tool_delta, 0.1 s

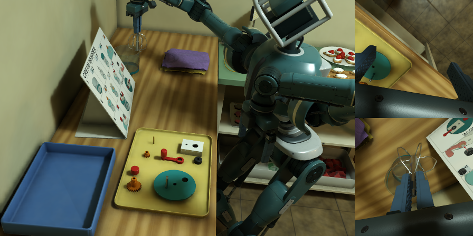R -133 655 1595, 0 100 -1, -43 -1 -90, 9. L 259 668 841, 0 100 0, 40 0 -92, 110. Base. Camera 1758, 4 57 82, 100 -7 0

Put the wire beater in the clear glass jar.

R451465509501500518491 L500500500 B500500500
